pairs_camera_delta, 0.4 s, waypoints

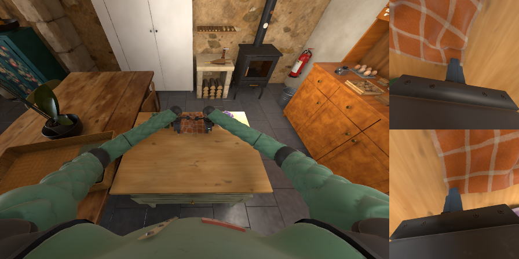R 97 17 1044, 0 63 78, -5 -78 63, 0. L -125 17 1043, 0 64 77, 4 77 -64, 0. Base. Head 0 50. Camera 1609, 0 -64 -77

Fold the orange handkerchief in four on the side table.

R: position x=-1 y=-1 z=-2 rotation rx=-0.5 ry=+0.1 rz=+0.3 | L: position x=+1 y=-2 z=-2 rotation rx=-0.2 ry=-0.2 rz=+0.2
